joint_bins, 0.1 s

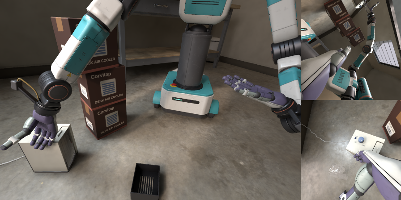R joints 93 6 142 41 52 12 -41, 711 -480 221, 80 -20 -57, -60 -38 -71, 93, tips 15 -26 115, 22 119 109, 4 119 114, -13 120 110, -29 115 87. L joints 25 31 -20 69 151 -110 77, 420 187 456, 4 -35 94, 33 89 32, 27, tips 56 -104 74, 27 -141 92, 5 -150 97, -17 -142 92, -40 -121 80. Torso joints 8. Camera 919 -44 575, -85 -19 -49, -24 97 5

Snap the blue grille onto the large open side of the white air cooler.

128 128 129 129 128 127 127 255 128 128 128 128 128 128 128 128 128 128 128 128 128 128 128 128 128 128 128 128 128 128 73 128 128 128 128 128 128 128 128 128 128 128 128 128 128 128 128
